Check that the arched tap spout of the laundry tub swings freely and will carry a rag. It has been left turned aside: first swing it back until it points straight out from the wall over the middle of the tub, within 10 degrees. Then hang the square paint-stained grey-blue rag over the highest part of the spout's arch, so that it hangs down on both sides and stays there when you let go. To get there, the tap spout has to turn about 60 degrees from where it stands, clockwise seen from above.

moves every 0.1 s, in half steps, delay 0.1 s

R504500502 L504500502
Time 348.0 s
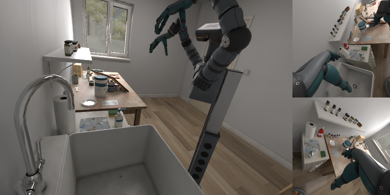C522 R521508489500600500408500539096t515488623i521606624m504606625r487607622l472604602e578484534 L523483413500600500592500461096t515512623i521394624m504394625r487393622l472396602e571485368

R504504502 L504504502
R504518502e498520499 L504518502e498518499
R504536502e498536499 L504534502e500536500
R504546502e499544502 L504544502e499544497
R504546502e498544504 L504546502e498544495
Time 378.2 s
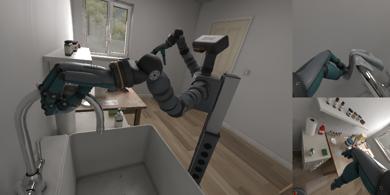C522 R521524489500600500408500539096t515488623i521606624m504606625r487607622l472604602e578500534 L453535314445581479576559528000t515463625i522452625m508452624r487453622l472451609e535551365

hold
hold
hold
L505500504
L506500505
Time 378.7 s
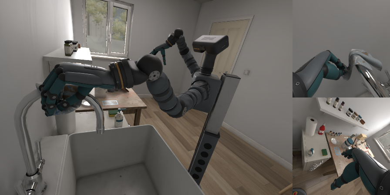C522 R521524489500600500408500539096t515488623i521606624m504606625r487607622l472604602e578500534 L453536314445581480576559528000t515463625i522452625m508452624r487453622l472451609e535551365

hold
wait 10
L503500503
Lt504468484i497513493m497504497r500494501l498495501
L500500504t501494496i499491501m497488501r498479502l497483502
L499500506t500517499i500475501m499474502r498470502l499475501
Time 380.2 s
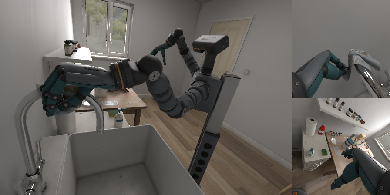C522 R521524489500600500408500539096t515488623i521606624m504606625r487607622l472604602e578500534 L453536314445581480576559528000t515463625i523452625m507452624r487452622l472450609e535552365

L498500508t500526500i498475500m499472501r500479499l502476499
L497500507t500526502i498481499r502491498
L497502507t500512500i498489499r502494498l502492499
L499502506t500503500i499495500
L499500506
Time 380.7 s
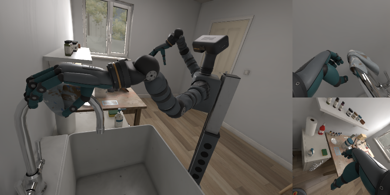C522 R521524489500600500408500539096t515488623i521606624m504606625r487607622l472604602e578500534 L451536315445581480576559528047t515485624i521424625m504422625r487425622l472421609e534552366

L499500506
hold
Lm500501500
hold
hold
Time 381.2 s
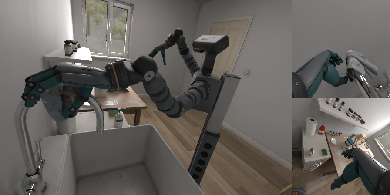C522 R521524489500600500408500539096t515488623i521606624m504606625r487607622l472604602e578499534 L450537316445581480576559528048t515485624i521422625m504421625r488421622l473419609e534552366

hold
hold
hold
hold
hold
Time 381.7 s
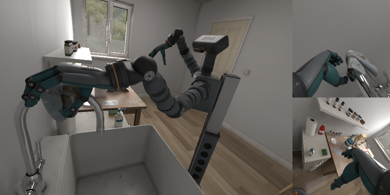C522 R521524489500600500408500539096t515488623i521606624m504606625r487607622l472604602e578499534 L450537316445581480576559528048t515485624i521422625m504422625r488421622l473419609e534552366

hold
hold
hold
hold
hold
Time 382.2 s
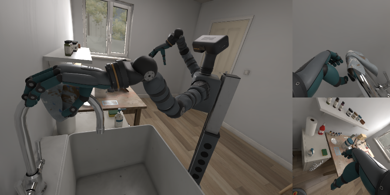C522 R521524489500600500408500539096t515488623i521606624m504606625r487607622l472604602e578499534 L450537316445581480576559528048t515485624i521422625m504422625r488421622l473419609e534552366

hold
hold
hold
hold
hold
L515484496t500504500i500496500m500495500r500496500l500495500
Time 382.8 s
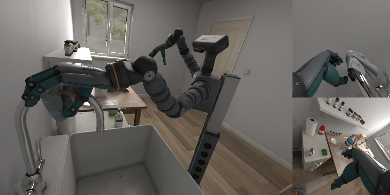C522 R521524489500600500408500539096t515488623i521606624m504606625r487607622l472604602e578499534 L450537316445581480576559528048t515485624i521422625m504422625r488421622l473419609e534552366

L529466489t500510500i500490500m500490500r500490500l500493500
L541458488t500510500i500490500m500490500r500490500l501493500
L546462491m500493500
L559468501l500497499
L575474510l499497499
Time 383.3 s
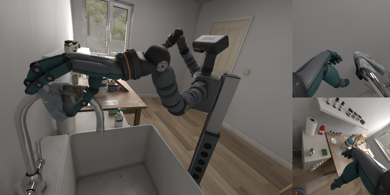C522 R521524489500600500408500539096t515488623i521606624m504606625r487607622l472604602e578499534 L457529313445581479576559528068t515495624i521412625m504412625r488411622l473411609e536548364

L587476521501498498500
L596480525
L590486524501496498500
L577490520
L558492514
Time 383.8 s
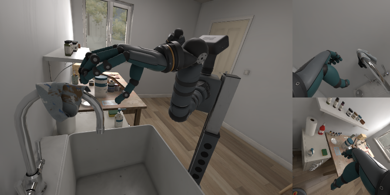C522 R521524489500600500408500539096t515488623i521606624m504606625r487607622l472604602e578500534 L480523318446581478576559529070t515496624i521411625m504411625r488410622l472408608e538554363

L540494510
L522496506
hold
L504498502
hold
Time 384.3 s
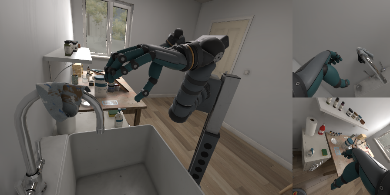C522 R521524489500600500408500539096t515488623i521606624m504606625r487607622l472604602e578500534 L489522320446581478576558530070t515496624i521411625m504411625r488410622l472408608e538555363

hold
hold
hold
hold
hold
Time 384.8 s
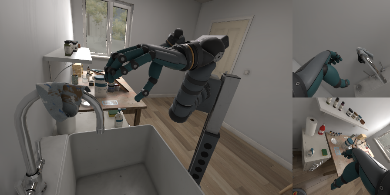C522 R521524489500600500408500539096t515488623i521606624m504606625r487607622l472604602e578500534 L489522320446582478576558530070t515496624i521411625m504411625r488410622l472408608e539554363

hold
hold
hold
hold
hold
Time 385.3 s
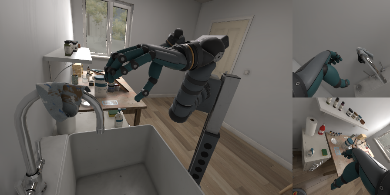C522 R521524489500600500408500539096t515488623i521606624m504606625r487607622l472604602e578500534 L489522320446582478576558530070t515496624i521411625m504411625r488410622l472408608e539554363

done
